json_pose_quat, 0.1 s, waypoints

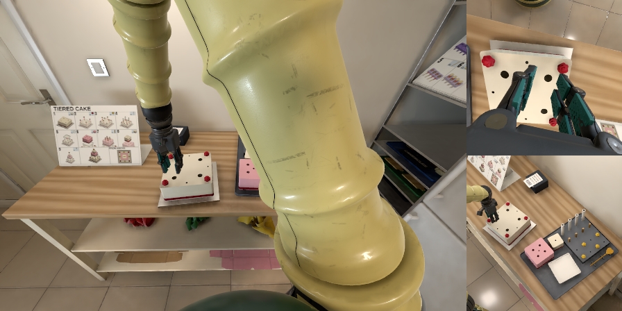R 657 -176 170, 1 0 -100, 66 75 1, 37. Base. Head -37 38. Camera 119 -52 616, 62 -48 -62, -61 -80 0
{"arm": {"position": [0.657, -0.176, 0.170], "rotation": [0.003, 0.351, 0.937, 0.002], "gripper": 0.037}, "base": [0.000, 0.000, 0.000], "head": [-0.651, 0.668]}

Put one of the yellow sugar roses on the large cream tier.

{"arm": {"position": [0.645, -0.249, 0.184], "rotation": [0.002, 0.345, 0.939, 0.001]}, "head": [-0.649, 0.668]}
